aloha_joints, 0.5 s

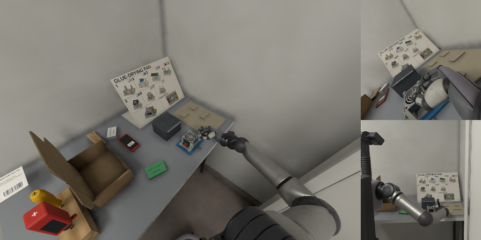R joints 153 122 17 97 -32 -34 -5, 471 -317 75, 37 92 -13, 92 -38 -7, 0, tips 15 30 90, 16 46 91, 6 37 56, -8 35 50. Torso joints 718. Base. Head -27 44. Camera 123 -40 595, 64 -33 -70, -46 -89 0
[2.673, 2.126, 0.297, 1.687, -0.559, -0.586, -0.081, 0.00, 0.015, 0.030, 0.090, 0.016, 0.046, 0.091, 0.006, 0.037, 0.056, -0.008, 0.035, 0.050, 0.718, 0.000, 0.000, 0.000, -0.477, 0.770]

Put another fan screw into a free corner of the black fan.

[2.705, 2.127, 0.265, 1.670, -0.560, -0.583, -0.088, 0.00, 0.015, 0.032, 0.089, 0.017, 0.044, 0.090, 0.005, 0.037, 0.056, -0.008, 0.035, 0.050, 0.718, 0.000, 0.000, 0.000, -0.477, 0.770]
